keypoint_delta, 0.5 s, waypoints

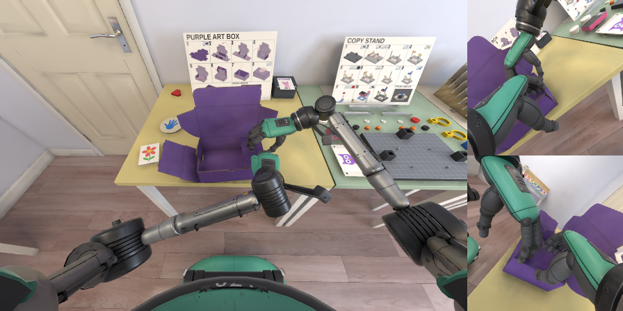R 92 422 347, -33 94 -3, -94 -33 -6, 50, tips 15 15 124, 21 79 126, 4 80 125, -13 80 122, -28 82 109. L 106 438 256, 4 98 19, -15 20 -97, 80, tips 15 1 124, 21 -94 125, 4 -95 126, -12 -95 122, -27 -94 107. Base. Head 0 45. Camera 1279, 0 79 61, 100 0 0

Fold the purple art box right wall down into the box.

R452531504583492508567534502t500500500i500500500m500500500r500500500 L500507503499498498498505490t500500500i500500500m500503501r500500500l500498500
